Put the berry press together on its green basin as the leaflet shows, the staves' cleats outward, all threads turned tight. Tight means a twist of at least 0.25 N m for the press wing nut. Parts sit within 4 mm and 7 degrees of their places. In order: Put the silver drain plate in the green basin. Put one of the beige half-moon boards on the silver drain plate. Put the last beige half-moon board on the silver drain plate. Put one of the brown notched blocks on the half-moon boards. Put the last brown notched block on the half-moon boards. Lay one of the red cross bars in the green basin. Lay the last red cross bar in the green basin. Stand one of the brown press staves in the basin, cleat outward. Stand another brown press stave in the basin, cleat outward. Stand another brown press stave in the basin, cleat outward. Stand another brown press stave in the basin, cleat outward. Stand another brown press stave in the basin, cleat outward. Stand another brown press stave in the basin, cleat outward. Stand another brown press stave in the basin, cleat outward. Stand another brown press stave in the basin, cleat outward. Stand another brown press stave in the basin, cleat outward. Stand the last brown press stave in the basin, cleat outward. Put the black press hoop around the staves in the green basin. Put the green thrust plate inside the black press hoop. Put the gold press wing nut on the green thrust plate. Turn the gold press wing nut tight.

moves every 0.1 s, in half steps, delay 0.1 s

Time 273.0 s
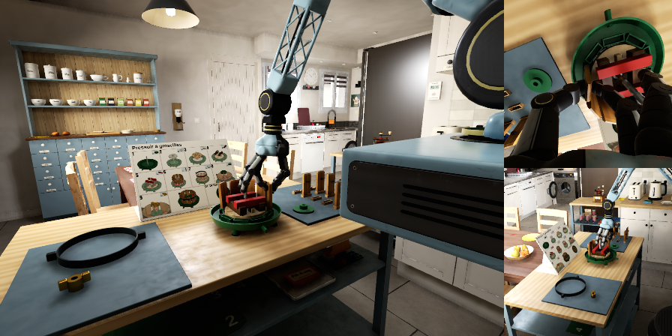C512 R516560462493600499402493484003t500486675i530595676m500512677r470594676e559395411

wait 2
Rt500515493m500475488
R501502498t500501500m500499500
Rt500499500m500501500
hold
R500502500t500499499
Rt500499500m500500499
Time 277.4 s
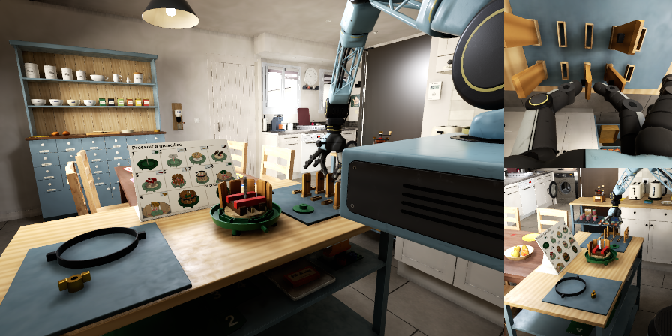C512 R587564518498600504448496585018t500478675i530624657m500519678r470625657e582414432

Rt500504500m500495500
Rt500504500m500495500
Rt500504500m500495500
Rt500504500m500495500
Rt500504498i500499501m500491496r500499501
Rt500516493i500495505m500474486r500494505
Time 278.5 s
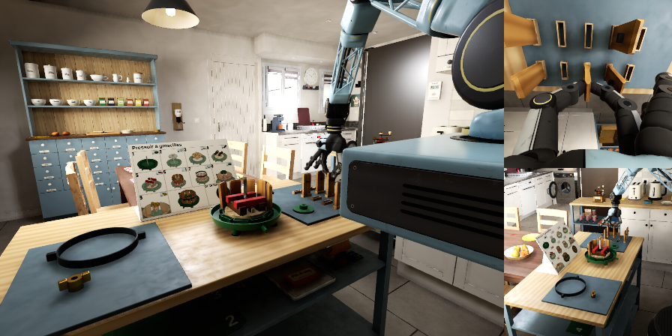C512 R587563518498600504448495585003t500485674i530617664m500511677r470616664e582414431

R486462488500498500500i500492505r500492505
R479450480500494500500i500492505r500492505
R467428469500490500500r500492505
R454408458500488500500i500494503r500492505
R443390449500486500500r500492504
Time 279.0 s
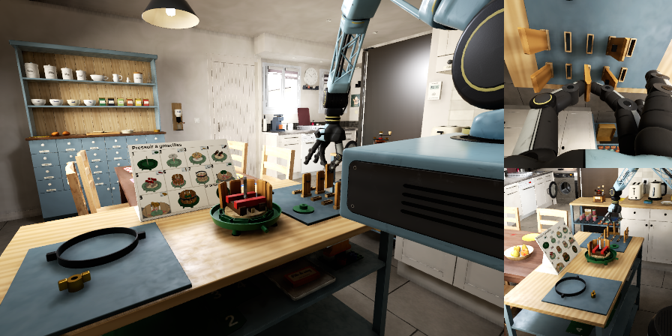C512 R583551514497600504445495583003t500485674i530605672m500511677r470604672e581405425

R438384442500484500500i500496502
R432388437499484502500i500495502
R423398427497484501500r500497501
R412420417497484501500
R404442408498484499500i500497501
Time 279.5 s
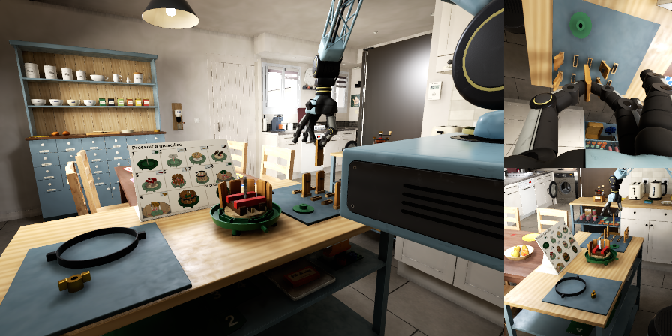C512 R567524499496600505434494575003t500485674i530597675m500511677r470596676e576385403

R398468403498484499500
R392484400499482502500
R391496399499482502500
R392498400499484502500
R393504398497484501500
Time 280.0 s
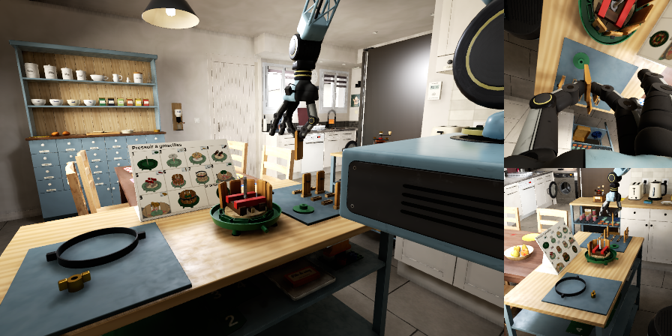C512 R541516475496600505424494565003t500485674i530594676m500511677r470594676e570374385

R398514403497484501500
R410544414500484500500
R427580429500484500500
R455614456499484502500e450536548
R480624483499484502500
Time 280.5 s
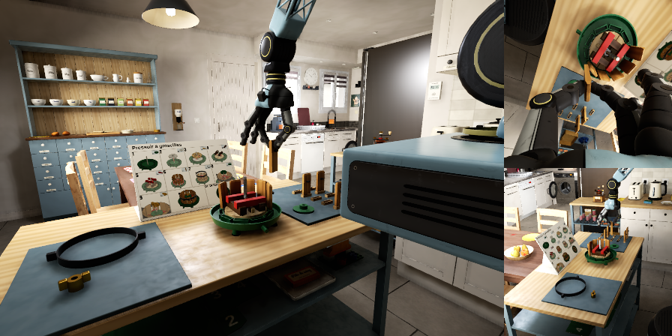C512 R517524451495600504416494553003t500485674i530594676m500511677r470594676e561373379

R497610496499488502500
R502586501499492502500
R502556501501494503500
R500534500
R500520500
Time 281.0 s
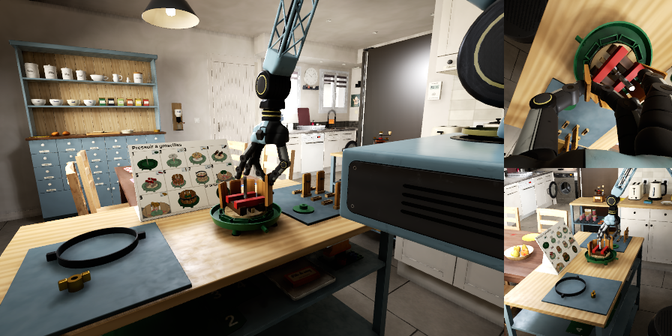C512 R514549449494600502411494545003t500485674i530594676m500511677r470594676e553384394

R503518499
R502518501
R500516500
R500510500
hold
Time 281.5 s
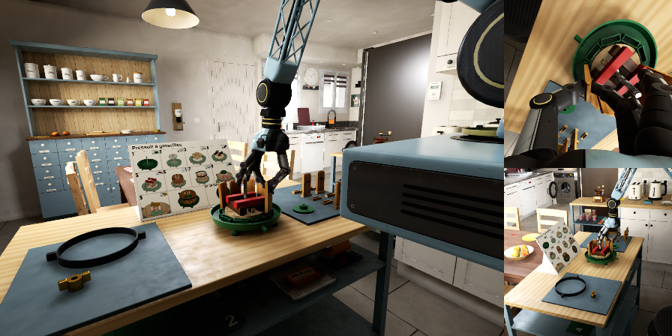C512 R514554449494600503411493544003t500485674i530594676m500511677r470594676e551386397

hold
R501500498
hold
R500500500
hold
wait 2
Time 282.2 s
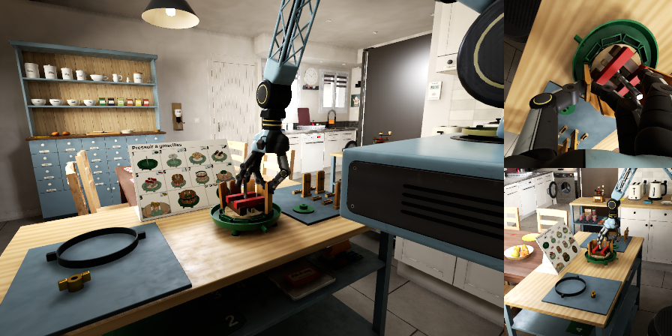C512 R514555449494600503411493544003t500485674i530594676m500511677r470594676e551387397

R498500499
hold
R498502499
R500504500
R500506500
R500508500
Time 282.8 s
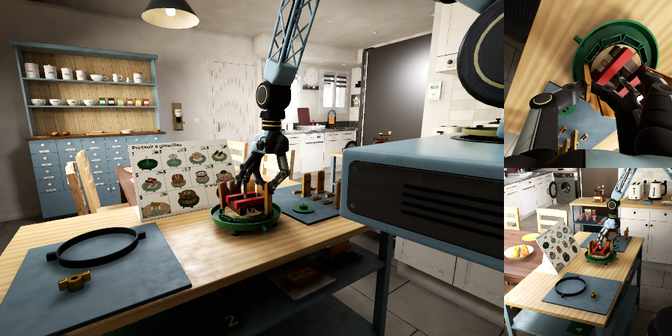C512 R514556449494600503411493544003t500485674i530594676m500511677r470594676e551387397

R500508500
R500512500
R500514500
R500516500
R500514500
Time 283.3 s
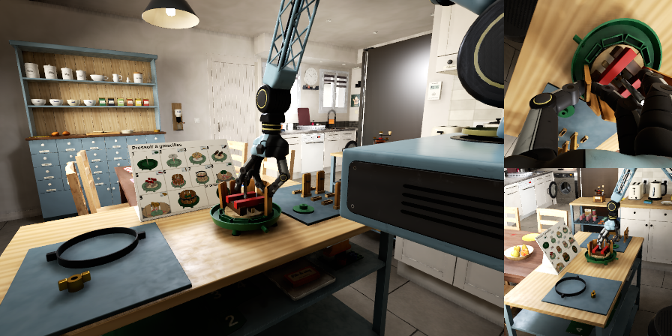C512 R513559449494600503411493544003t500485674i530594676m500511677r470594676e550389399

hold
R500502500
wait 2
Rt500521490m500466481
R500498500t500507497m500488495
Rt500499500m500499500
Rm500501500
hold
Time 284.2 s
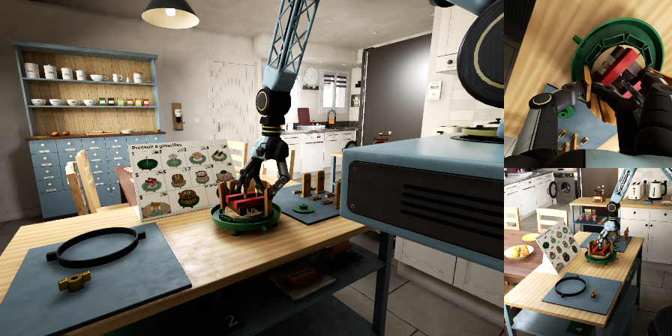C512 R513560449494600503411493544006t500483675i530594676m500512678r470594676e549390400

Rt500500499m500500499
Rt500497499m500502499
R502496501t500492500i500510495m500508499r500510495
R502484501t500486501i500517491m500514500r500517491
R504468502t500490502i500517491m500511501r500517491
R515456506501504498500t500495501i500516489m500506501r500516489
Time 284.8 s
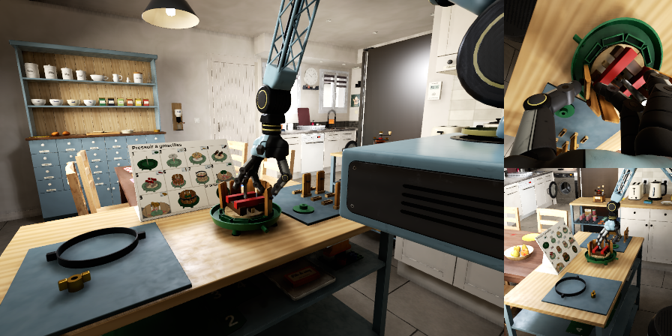C512 R514558449493600503411493544026t500474675i530606670m500523677r470606671e550389399

R533450515499508497500t500500501i500514490r500514489
R563452531498512499500i500511491r500512491
R590460543500516500500i500507494r500507495
R612478553500522500500i500502498r500503497
R618492558498524499500i500505496
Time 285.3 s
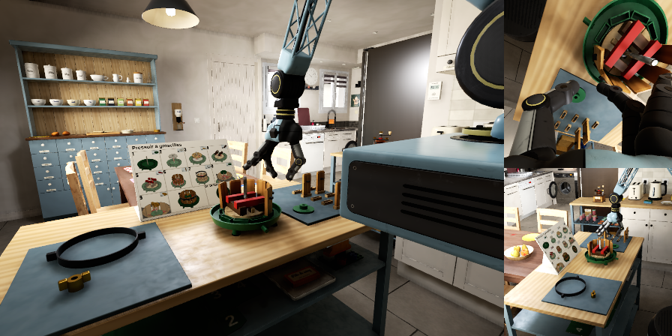C512 R528547456495600504415493553031t500472676i530620661m500526678r470624657e559382394

R623500563498522499500i500505496r500501499
R626500562498522499500r500503497
R626498562500522500500r500503497
R624500561501522498500r500505496
R624506561501522498500r500503497
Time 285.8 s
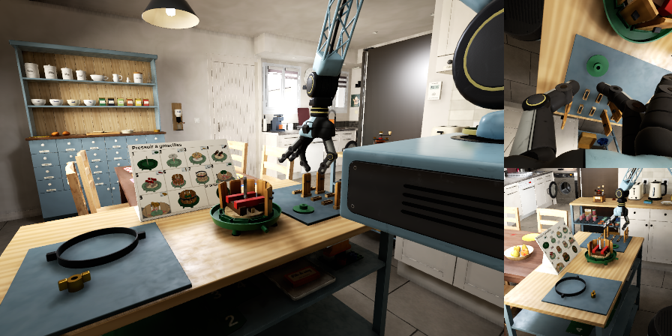C512 R560546472495600504428494569031t500472676i530624658m500526678r470620661e574383401

R623510558501524498500
R622516560501524498500r500504496
R617520557500522500500r500503497
R603522550500518500500
R583518540501514498500
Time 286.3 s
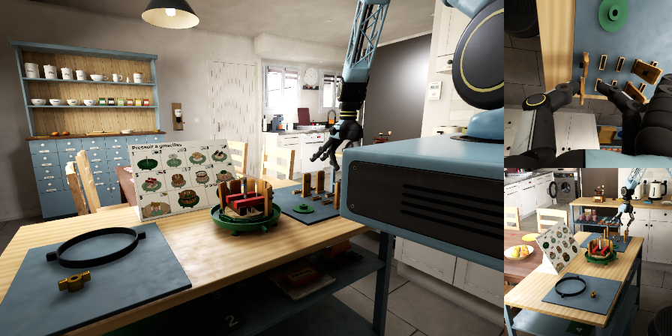C512 R591550487496600504443495582031t500472676i530623658m500526678r470620661e587390410

R554512526501510498500r500503497
R532508517501506498500
R519510510r500503497
R512512507r500503497
R507514504r500503497
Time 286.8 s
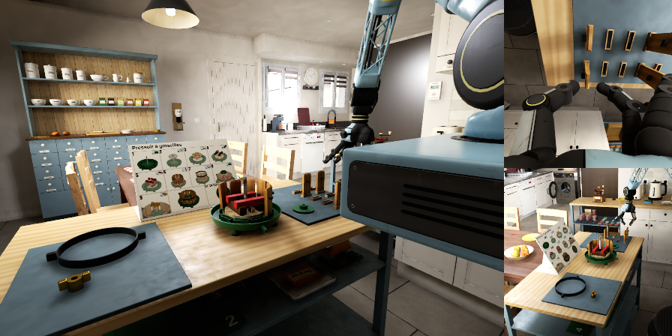C512 R602553492497600504448495585031t500472676i530623658m500526678r470618663e593395416

R504514502r500503497
R500510500r500504496
hold
Rr500506495
R501500498
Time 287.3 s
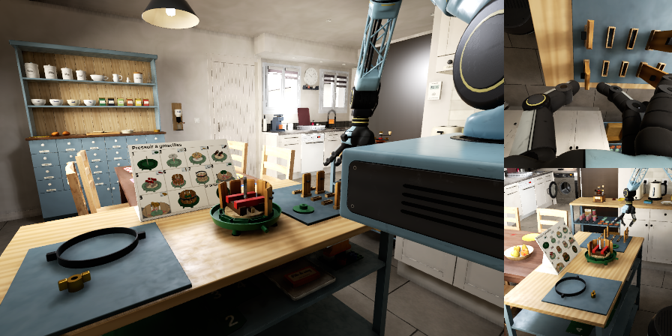C512 R603555493497600504448495585031t500472676i530623658m500526678r470615665e594396417

hold
Rr500505496
Rr500505496
Rr500505496
R500502500t500502500m500499500r500504496
R500514500t500505500m500496500r500503497
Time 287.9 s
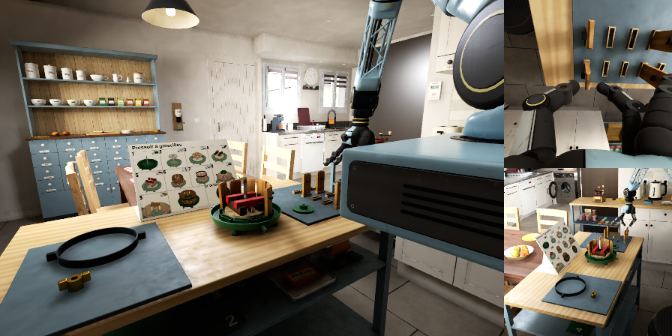C512 R603555492497600504448495585031t500472676i530623658m500526678r470622660e594396417

R497528501t500505500
R497536501t500505500m500496500
R500534500t500505500m500496500
R501528498t500505500m500496500
R500520500t500505500m500496500
